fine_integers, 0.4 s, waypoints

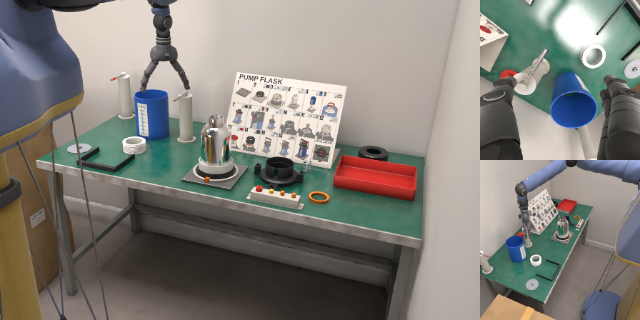R 873 -26 262, -1 1 -100, -56 83 1, 152, tips 0 -93 176, 15 90 178, -15 91 178. Base. Camera -837 -968 846, 85 30 -43, 34 -94 2
87256,-2632,26248,9234,-29992,-135,15230,0,-9283,17608,1517,9035,17804,-1517,9128,17804,0,0,0

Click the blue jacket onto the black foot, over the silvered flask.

94292,8344,22519,9261,-30076,-33,15230,0,-9273,17613,1517,9074,17788,-1517,9119,17811,1,-1,0
